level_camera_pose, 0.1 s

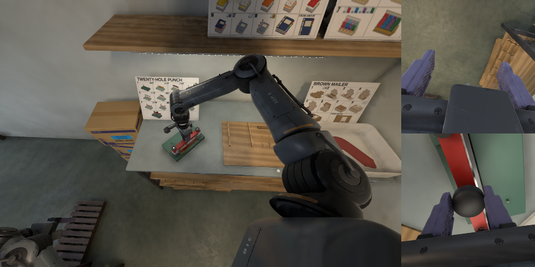R -91 684 407, 0 100 0, -61 0 79, 45. L -537 657 -63, 0 100 0, 0 0 100, 94. Base. Camera 808, 0 85 53, 100 0 0
R477671352500600500439500579045 L366664234500600500500500600094 B500500500

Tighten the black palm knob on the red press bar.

R478671351500600500486500599038
